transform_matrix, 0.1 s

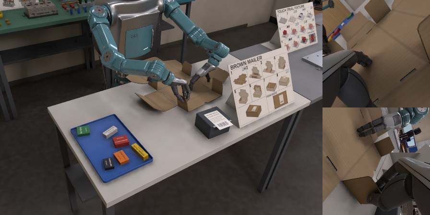R 706 -139 63, 45 8 -89, 0 100 9, 0, tips 15 39 124, 18 51 125, 5 51 125. L 597 95 6, -3 2 -100, 1 100 2, 96, tips 15 21 117, 21 -120 115, 5 -122 112. Base. Camera 1520 -1017 905, -59 54 -60, 64 77 6
right matrix: -0.892 0.004 0.452 0.706 0.043 0.996 0.077 -0.139 -0.450 0.088 -0.889 0.063; gripper: 0.000; thumb: 0.015 0.039 0.124; index: 0.018 0.051 0.125; middle: 0.005 0.051 0.125
left matrix: -0.999 0.009 -0.033 0.597 0.008 1.000 0.022 0.095 0.033 0.022 -0.999 0.006; gripper: 0.096; thumb: 0.015 0.021 0.117; index: 0.021 -0.120 0.115; middle: 0.005 -0.122 0.112
base: 0.000 0.000 0.000

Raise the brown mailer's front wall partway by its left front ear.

right matrix: -0.911 0.008 0.413 0.693 0.043 0.996 0.077 -0.138 -0.411 0.088 -0.907 0.071; thumb: 0.018 0.059 0.116; index: 0.020 0.039 0.120; middle: 0.005 0.044 0.121
left matrix: -0.999 0.007 -0.050 0.595 0.003 0.997 0.081 0.097 0.050 0.080 -0.995 -0.010; thumb: 0.015 0.018 0.119; index: 0.021 -0.115 0.117; middle: 0.004 -0.123 0.113
